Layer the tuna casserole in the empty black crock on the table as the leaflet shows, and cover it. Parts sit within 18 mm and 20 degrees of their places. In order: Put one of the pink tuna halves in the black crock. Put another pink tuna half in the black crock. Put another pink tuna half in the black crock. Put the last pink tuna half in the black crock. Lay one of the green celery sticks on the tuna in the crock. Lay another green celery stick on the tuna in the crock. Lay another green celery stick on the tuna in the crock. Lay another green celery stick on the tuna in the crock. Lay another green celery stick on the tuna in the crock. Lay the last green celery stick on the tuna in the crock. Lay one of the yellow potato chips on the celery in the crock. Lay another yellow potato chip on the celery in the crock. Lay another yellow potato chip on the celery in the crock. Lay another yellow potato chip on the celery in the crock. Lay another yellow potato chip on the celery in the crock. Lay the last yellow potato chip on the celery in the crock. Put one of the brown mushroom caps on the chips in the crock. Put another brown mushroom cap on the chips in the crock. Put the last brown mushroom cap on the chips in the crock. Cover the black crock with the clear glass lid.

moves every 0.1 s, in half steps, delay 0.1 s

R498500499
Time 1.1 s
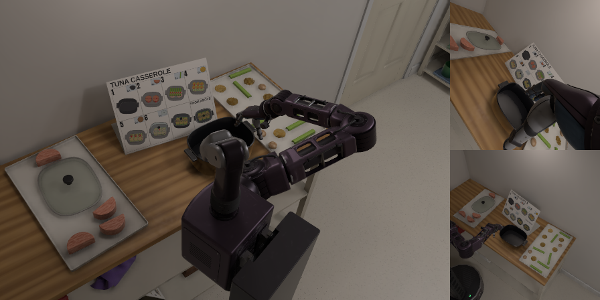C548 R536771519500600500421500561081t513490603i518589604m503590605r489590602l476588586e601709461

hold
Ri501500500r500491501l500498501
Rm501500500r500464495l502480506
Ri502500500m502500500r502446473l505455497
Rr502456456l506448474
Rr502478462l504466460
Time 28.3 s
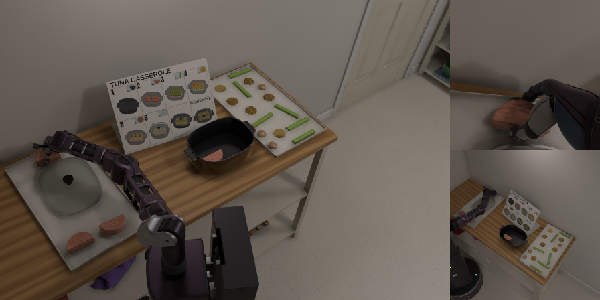C548 R345840542461591489473500596042t512506605i520560605m506563606r492533550l482534545e432804497

R501448496500492500500
R500430492500480500500
R493418477500468500500
R484418453500458500500r499501499
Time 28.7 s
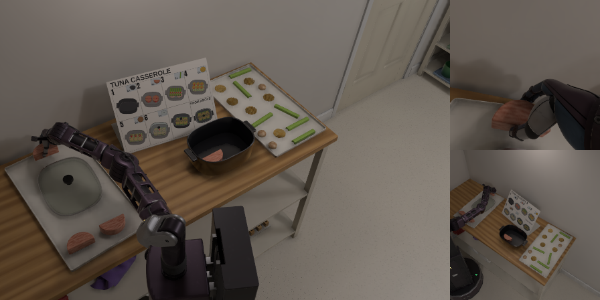C548 R344827541463591484461500592042t512506605i520560605m506563606r492534548l482535543e431800497

R475428432500452500500
R471438417500446500500
R469450411500446500500
R465458406500446500500
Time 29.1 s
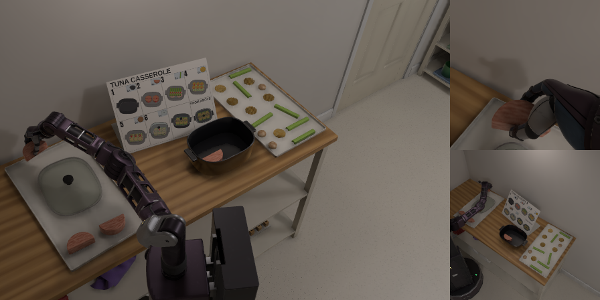C548 R339814525471592472431500572042t512506605i520560605m506563606r491535547l482535543e427796495

R465468404498450501500
R467480405498454501500
R471494419500462500500
R480512441500472500500
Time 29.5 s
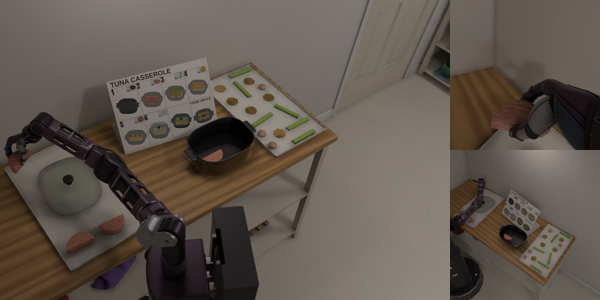C548 R332811505482592464410500544042t512506605i520560605m506563606r491535547l482535543e420795489

R489516464500482500500e493502496
R497510482
R503500495
hold
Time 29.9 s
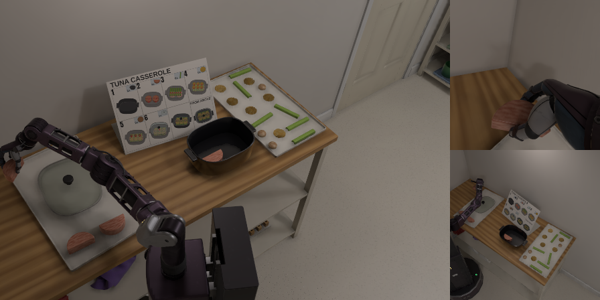C548 R331813502484591463408500539042t512506605i520560605m506563606r491535547l482535543e419795488

hold
hold
hold
R503496497
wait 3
B498501495
B493505482
B486509465
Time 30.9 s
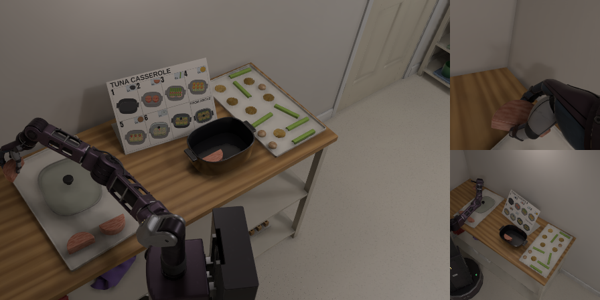C548 R334813505484591463409501541042t512506605i520560605m506563606r491535547l482535543e423795489

B481513449
Rt502516498i500493498m499492497r500501500 B478515441
B478516440
B480514448
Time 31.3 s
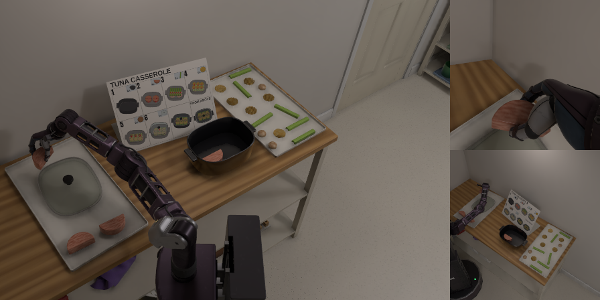C548 R361812522478591466416500554042t512506604i520560605m505562605r491536547l482535543e449795495

R499500496 B485510461
B492505479
B496502488
B492503481
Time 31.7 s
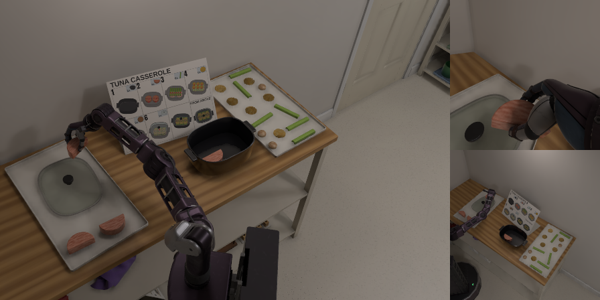C548 R381812532475591468422500562042t513506604i520559605m505562605r491536547l482535543e463795496

B484505464
B478508449
Rt500517499m500493498 B475509441
B475509441
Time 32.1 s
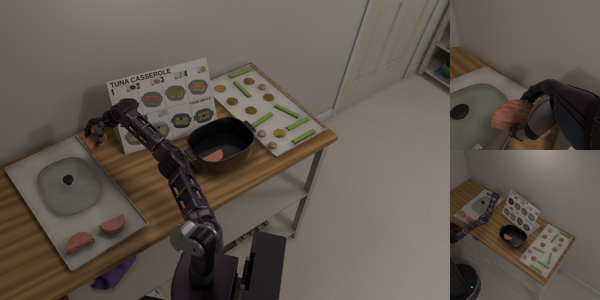C548 R411812545471591472432500573042t513506604i520559605m505562605r491536547l482535543e487795498

B478508450
R495500497500498500500 B484506463
B492502480
B495500488
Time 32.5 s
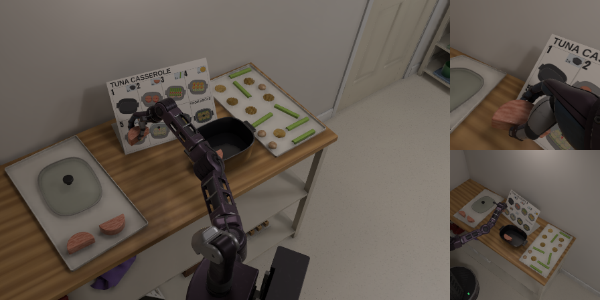C548 R437812551467591475440500580042t513506604i520559605m505562605r491536547l482535543e506795496

B490500480
B482501462
B476502448
B473503442
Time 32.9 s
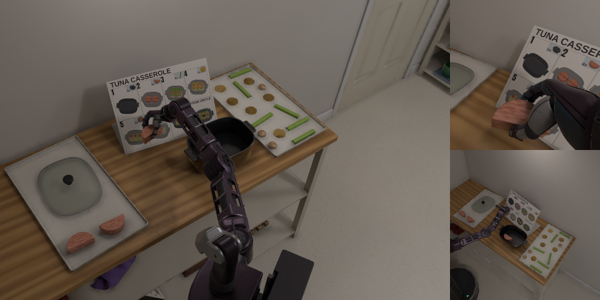C548 R455813556466591478446501584042t513506604i521559605m505562605r491536547l482535543e526795494

B473502443
B477502451
B484501466
B492500484
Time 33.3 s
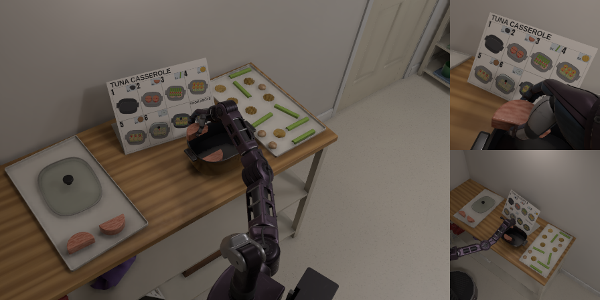C548 R496812559462591484460500592042t513506604i521559605m505562605r491536547l482535543e551795488

Rt499516499i499493499
hold
hold
hold
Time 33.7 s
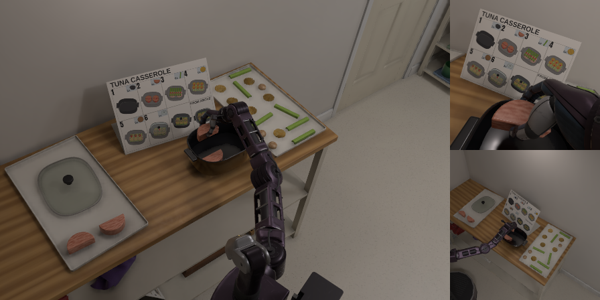C548 R498813560463591484462500592042t511506604i520559605m505562605r491536547l482535543e552795488

hold
hold
hold
R501528498t502517499
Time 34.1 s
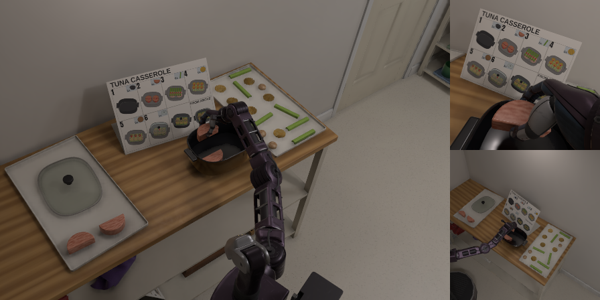C548 R498813560463591484462500592042t511506604i520559605m505562605r491536547l482535543e552795488

R503562497500502500500
R505584496500504500500
R505584496
R503572497
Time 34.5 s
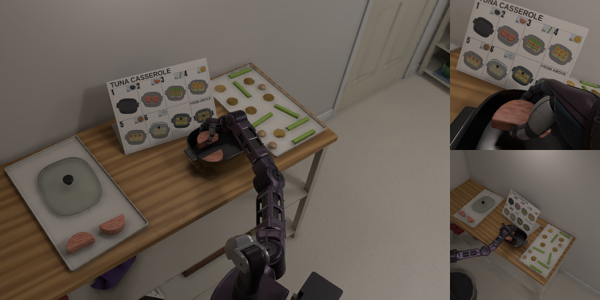C548 R499828560462591485463500593042t512506605i520559605m505562605r491536547l482535543e556803487

R501560496
R499544496
R499532498
R501520498
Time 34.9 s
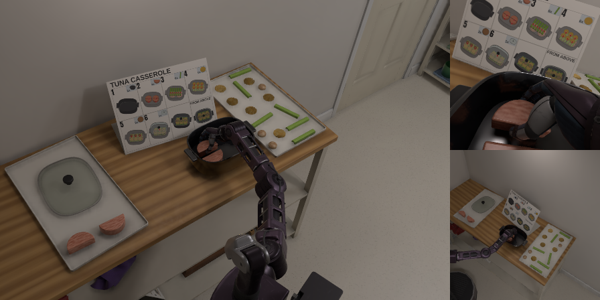C548 R499838560462591485463500593042t512506605i520559605m505562605r491536547l482535543e557807486

R501516496t500512499i499495499m500495499
R501508496t500504500i500498500m500498500
Rt500499500i500501500m500501500
Rt500497500i500503500m500503500
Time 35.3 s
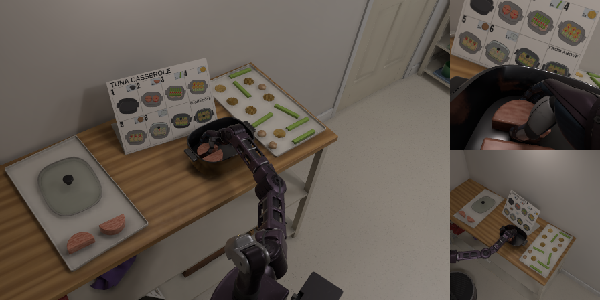C548 R499840559462591485463500593045t512504604i520561606m505564605r491536547l482535543e558808486

Rt500496500i500504500m500504500
R499498498
hold
Ri500501500
hold
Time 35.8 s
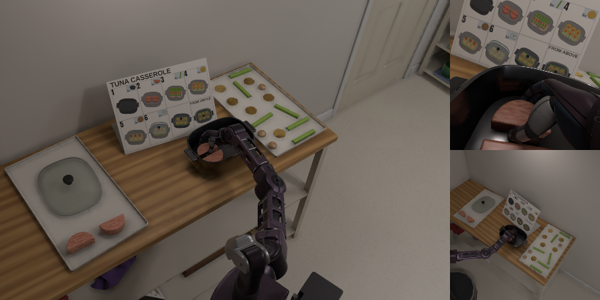C548 R499840560462591485463500593052t512501605i520564606m505567605r491536547l482535543e557808486

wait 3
R499472496
R499442496t501493500i500512500m500510500r500500501l500500501
R498408494502500499500t501495500i500514500m500511500r500499504l500500503
R494396487t501500500r500499503l500499502
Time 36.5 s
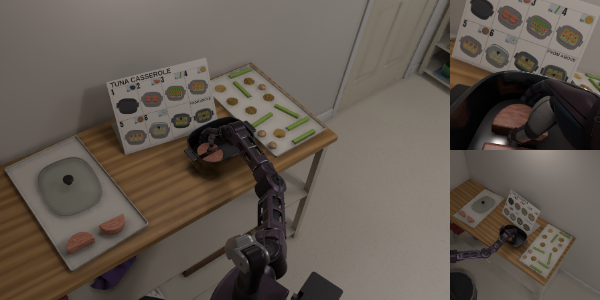C548 R499833559462591485463500593061t512498605i520570606m505572606r491536548l482535543e557804487

R472408462503498495500m500504500r500499505l501498504
R447432436502496493500t500503500r500500503l500499503e506480500
R431462416503494491500e506492500
R426484407503494491500r500500502l500500501e502502499
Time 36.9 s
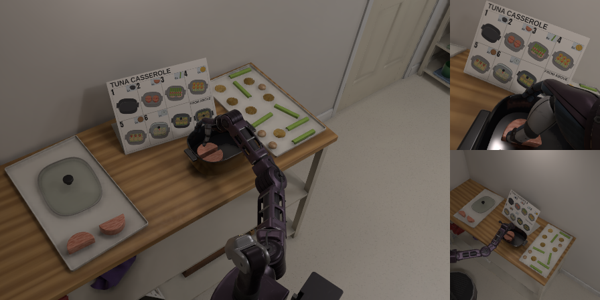C548 R492816551466593486462500592066t513500605i520578606m505578606r492535553l482533548e557800487

R421496405503494491500l500500501e494492502
R421500403503494491500e490484501
R421500403503492491500l500500501e478472504
R421500403503492491500r500499501
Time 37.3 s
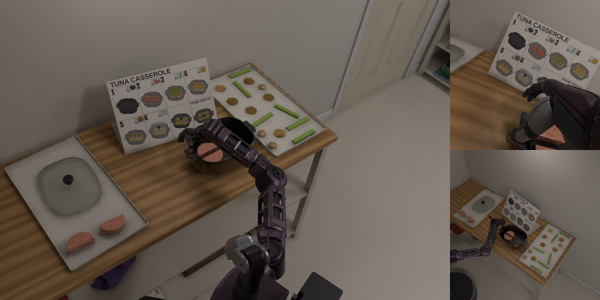C548 R477816532473596488458499591066t513500605i520578606m505578606r492535554l481533549e555797488

R421500405503492489500l501500501
R421498405505492488500
R421498403505492488500
R421498403505492490500l500499500e443422492
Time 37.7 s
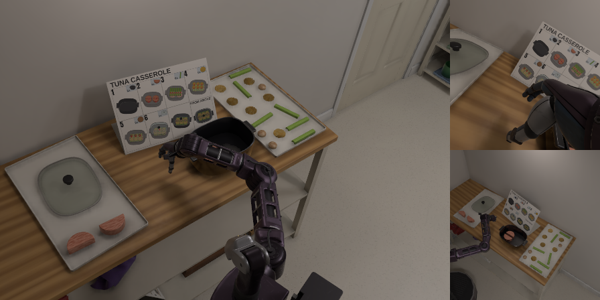C548 R461816512481598491454500589066t513500605i520578606m505578606r492534555l482533550e543794488

R421498405505492490500e439396483
R424498406505494490500e427408474
R424500406505494490500e416430465
R423498404505494490500e409434454
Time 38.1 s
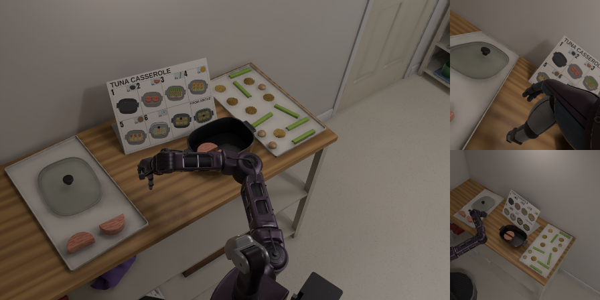C548 R445816493489599494449500586066t513500605i520578606m505578606r492534555l482533550e528776482

R423498404505494490500e406436443
R423502404505494490500e406438430
R427516409506494492500e409454427
R436532419507494494500e418484437
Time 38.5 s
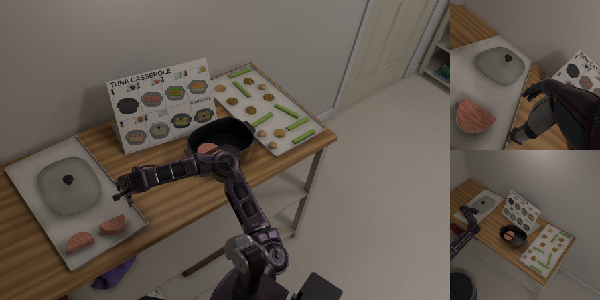C548 R430817474496600497446500584066t513500605i520578606m505578606r492534555l482532550e509764469

R457546446505496494500e442510461
R479552471503498495500
R494536487501498498500
R498514494
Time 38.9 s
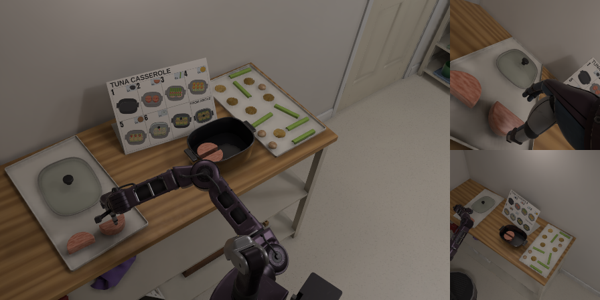C548 R422826465501600500444500583066t513500605i520578606m505578606r492534555l482532550e500767463

hold
hold
R506530498
R509558502500498500500
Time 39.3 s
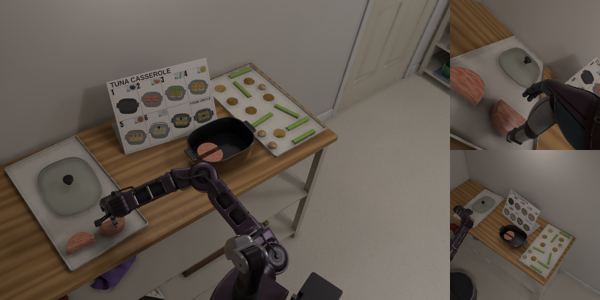C548 R422827464500600500443500582066t513500605i520578606m505578606r492534555l482532550e500768464

R507562502
R504546499
R503534497
R501522496
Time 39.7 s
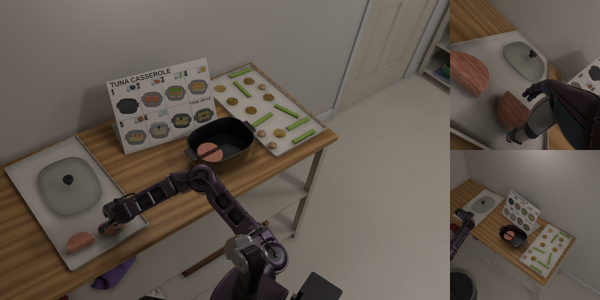C548 R423839465500600500443500582066t513500605i520578606m505578606r492534555l482532550e499774465

R499512498
Re499496496
hold
Rt500504500i499496500m500495500
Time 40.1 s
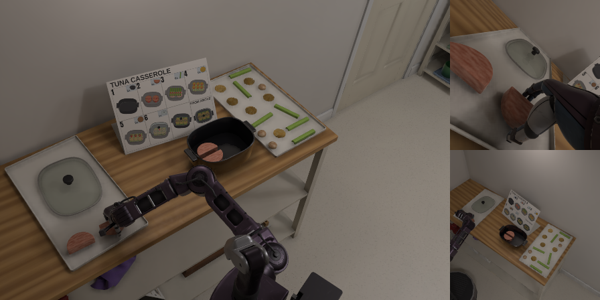C548 R423841465500600500443500582066t513500605i520578606m505578606r492534555l482532550e498774465

hold
Rt500504500
Rt500504500i500497500m500495500
Rt500504500i500497500m500495500
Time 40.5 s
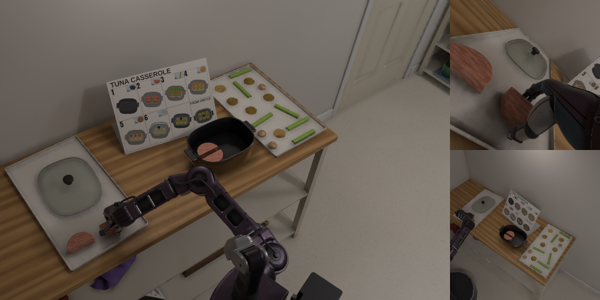C548 R423841465500600500443500582057t513504605i520574606m505573606r492534555l482532550e498774465

Rt500504500i500497500m500495500
Rt500504500i500496500m500495500
Rt500504500i500496500m500495500
Rt500504500i500496500m500494500
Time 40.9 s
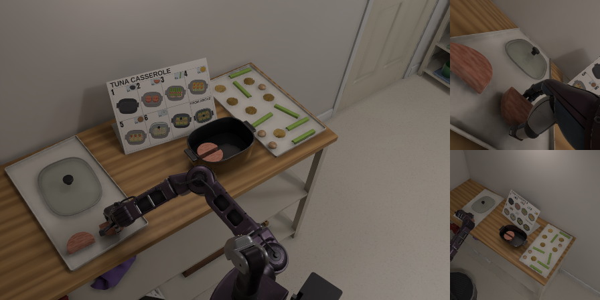C548 R423841465500600500443500582048t513508605i520570606m505567606r492534555l482532550e498774465

Rt499500500i500496500m500499500
Ri500495500
Ri500495500
Ri500498500
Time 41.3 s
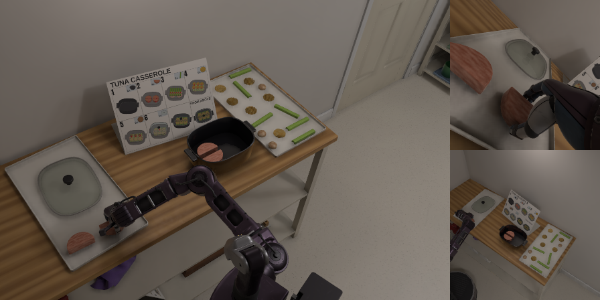C548 R423841465500600500443500582045t513508605i520566606m505566606r492534555l482532550e498774465

Rt501507500m500496499
Rt501513499i500496499m500493498r500500498l501501498
Rt501517498i500493499m500492498
Rr500500497
Rt501516498i499492499m500491498l500500498
Rr500500498
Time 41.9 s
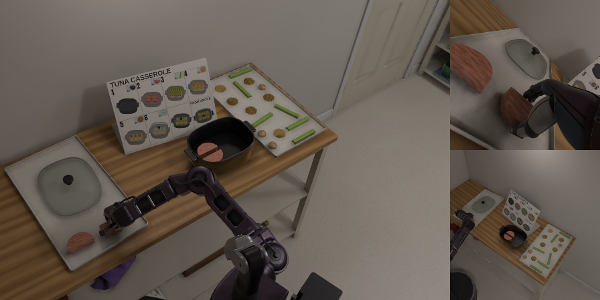C548 R423841465500600500443500582041t513510605i520564605m505564605r492533552l482533546e498774465

Ri499492499r500500498l500500498
Rr500500498l500500498
hold
R501494498r500500498l500501498
R501486498
R501472498
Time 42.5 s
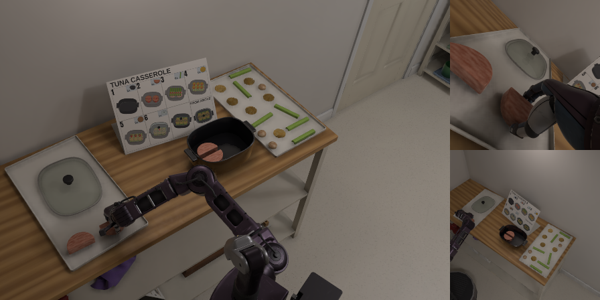C548 R423840465500600500443500582041t513510605i520564606m505564605r492533549l482534544e499773465

R501458498t501516498r500501499l500501499
R512440507
R530426522
R550428541e563460529
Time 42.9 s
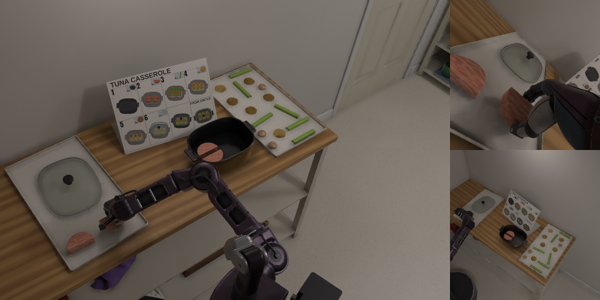C548 R427827468500600500443500582041t513510605i520564606m505564605r492534548l482535543e503768467

R570444558r500501499e580466538
R581462570e592478543
R585474575e594492543
R588478576e598500540
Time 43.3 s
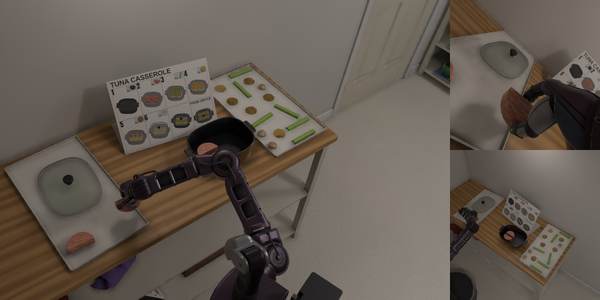C548 R443820483500600500443500582041t513510605i520564606m505564605r492535548l482535543e521763475

R587478574e598504533
R586482572500498500500r499501499e596508528
R587482574e597516523
R589484575e593518516
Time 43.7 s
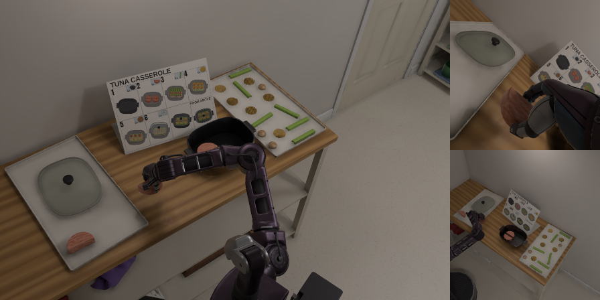C548 R461817499499600500442500581041t513510605i520564606m505564605r491536547l482535543e541765481

R590484577
R587484574
R588486576
R588488576
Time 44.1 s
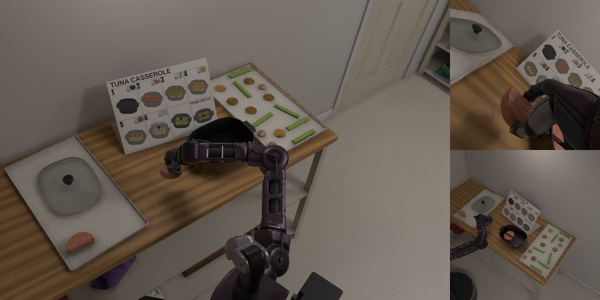C548 R479814515499600500442500581041t513510605i520564606m505564605r491536547l482535543e558771483

R588490576e563524496
R587490574
R589490574
R589492575
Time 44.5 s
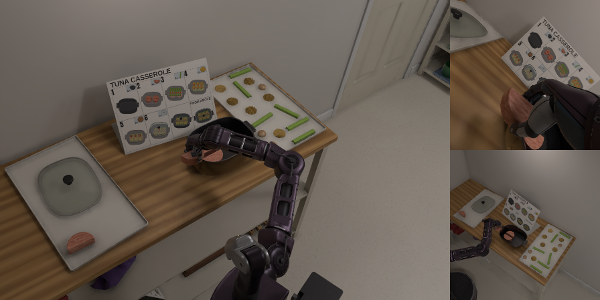C548 R497813532499600500442500581041t513510605i520564606m505564605r491536547l482535543e570776483

R588494576
R585496575
R585494575
R588496576e504502499
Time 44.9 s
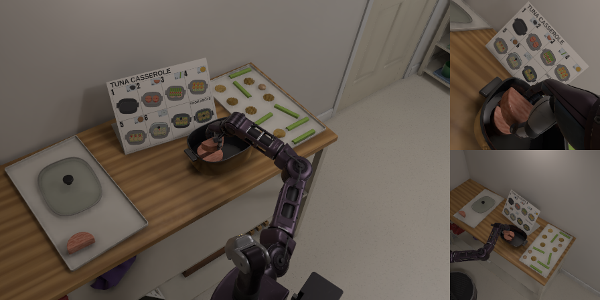C548 R513812546499600499442500581041t513510605i520564606m505564605r491536547l482535543e575780482

R587498574
R575504563
R556516548
R534516529
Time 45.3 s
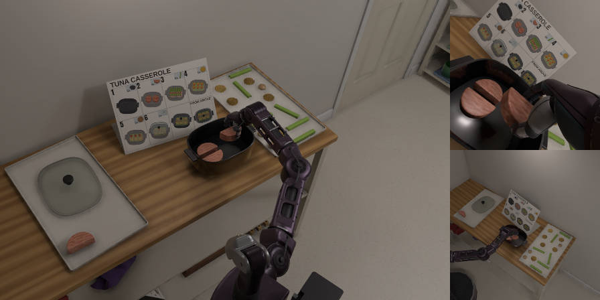C548 R528814559499600499442500581041t513510605i520564606m505564605r491536547l482535543e573781483

R514508512
hold
R499496496502500499500
hold
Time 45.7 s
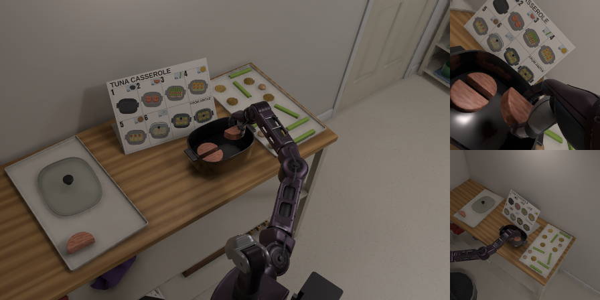C548 R530815561500600500442500581041t513510605i520564606m505564605r491536547l482535543e572781483

hold
R499536498
R499574498499498498500
R499594498
